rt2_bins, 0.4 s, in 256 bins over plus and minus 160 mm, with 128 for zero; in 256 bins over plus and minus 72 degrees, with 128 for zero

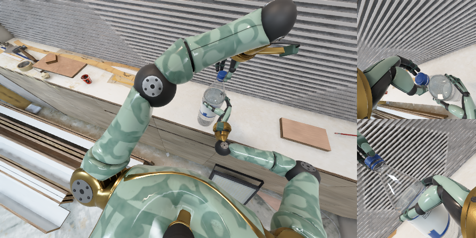R 466 -13 1091, 64 77 1, 77 -64 1, 80, tips 14 -7 104, 19 87 105, 4 85 106. L 469 -8 1219, 0 0 -100, -86 -51 0, 39, tips 13 -14 104, 20 -65 105, 5 -65 105. Camera 118 18 1486, 46 17 -87, 34 -94 0

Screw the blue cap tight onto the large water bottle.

0 128 128 128 128 128 128 47 128 128 128 128 128 128 128 128 128 128 128 128 128 128 130 131 128 128 128 128 128 128 128 128 128
